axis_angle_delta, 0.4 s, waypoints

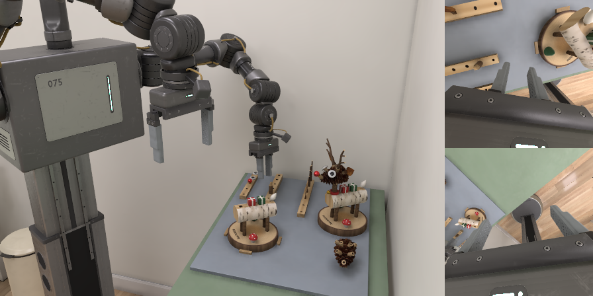R 528 3 1352, 0 0 -100, 0 -100 0, 110. L 274 556 1012, 16 -11 -98, 3 -99 11, 33. Base. Camera 1122 -469 1662, -66 64 -38, 70 71 -2

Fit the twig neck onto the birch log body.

right position: 0.0 0.1 0.0; rotation: -0.32 -0.53 0.78 0.1
left position: -3.7 7.7 -3.9; rotation: 0.10 -0.29 -0.95 31.3
base: 0.0 0.0 0.0
